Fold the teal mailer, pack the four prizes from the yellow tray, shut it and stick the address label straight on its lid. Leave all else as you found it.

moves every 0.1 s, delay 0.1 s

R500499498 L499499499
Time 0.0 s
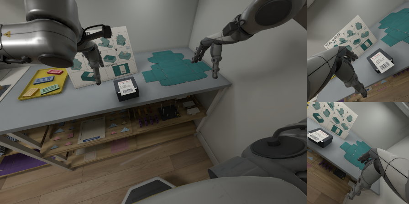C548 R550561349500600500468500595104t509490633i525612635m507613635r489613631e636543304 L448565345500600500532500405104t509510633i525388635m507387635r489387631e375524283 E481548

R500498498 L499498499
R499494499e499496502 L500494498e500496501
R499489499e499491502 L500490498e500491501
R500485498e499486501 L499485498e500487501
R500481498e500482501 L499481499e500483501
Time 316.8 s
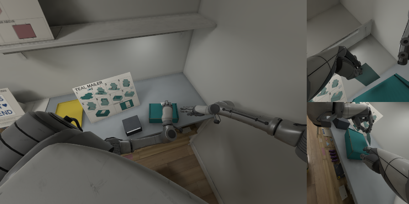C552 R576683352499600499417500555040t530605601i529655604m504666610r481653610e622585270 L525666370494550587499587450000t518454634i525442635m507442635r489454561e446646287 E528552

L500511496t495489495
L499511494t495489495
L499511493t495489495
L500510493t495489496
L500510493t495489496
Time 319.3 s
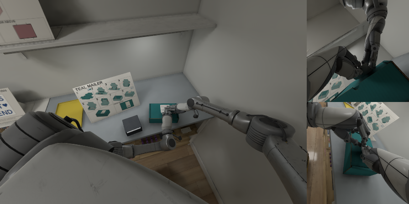C552 R551692363504600499410504542044t530605601i530659599m506670605r482657605e597595285 L525681363494550587499587450000t518455634i525442635m507442635r489454561e450648283 E528552

R501506498i498494507r497500497 Lt495488496
Ri498494507m498492509 L500499499t495487495
Ri498493508 Lt495487495
Ri498493509r499500497 Lt495487495
Ri498492509r501499502 Lt495488495
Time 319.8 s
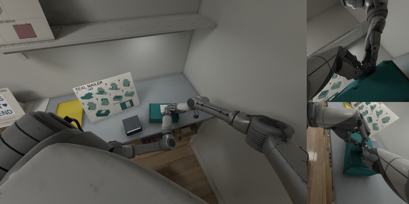C552 R551692363504600499409504542043t530605601i530658600m505670605r480657602e597595285 L525681363494550587499587450000t518455634i525442635m507442635r489454561e450648283 E528552

Ri497491510m498491510 Lt496491497i500504499m499503499
Ri497490511r501499504 L500497499t499497499i500501500m500501500
Rm498491511r501498504 L500496498t500501500i500499500m500499500
Ri498491510r501499502
Ri498491510m498490511r501500501 Li500498500m500498500
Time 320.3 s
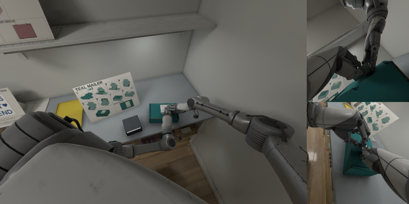C552 R551692363504600499409504542042t530605601i529656603m505669606r480656605e597595285 L526681363494550587499587450000t517458635i525442635m507442635r489454561e450648283 E528552

Ri498491509m497488513 Lt500498499i500498500m500498500
Rm497487514 Lt500499499i500496500m500496500
Rm497487514 Lt500503498i500493500m500493500r500501503
Rm497486514r500499501 Lt500504498m500495500r500501506
Ri499493507m497486515 Lt500503498r500501506
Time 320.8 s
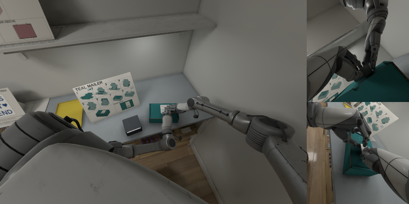C552 R551692364503600500409503542040t530605601i528654606m505668607r481657605e597595285 L526681363495550587499587450009t516463635i525437635m507437635r489454561e450648283 E528552

Ri500494507m497485515 Lt500501499r500501506
Ri500494506r500500499 Lr500501505
Ri500494506r500501498 L499498498
Rm497484515r500500499 Lt500497500
Ri500495505
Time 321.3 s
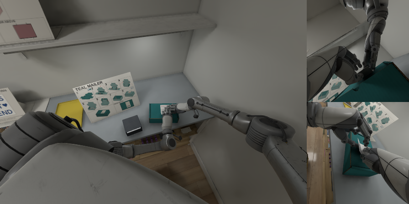C552 R551691364503600500409503542040t530605601i528653607m505667608r481657605e597595285 L526680363495550587499587450018t516468634i525434635m507434635r489456571e450648283 E528552

Ri500496504m497484516r500500501 L499498499t501496500
Ri501496504m497483516 L500498498
Ri501497504 L500497496t501496499
Ri501497504m497482517 L500497494t501496499
Ri501497503 L500496492t501495499
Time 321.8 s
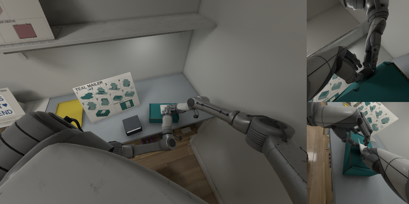C552 R551691364503600500409503542040t530605601i529654606m505667608r481657605e598595285 L526680362494550587499587450017t516468635i525434635m507434635r489456571e449648282 E528552

Ri500497503m496482517 L500495489t501494499
Rm496482517 L500494486r500500501
Rm494482517 L501494484t502492498
Ri498497502 L501493482t502490497
Rm492482517 L501493480t502489497
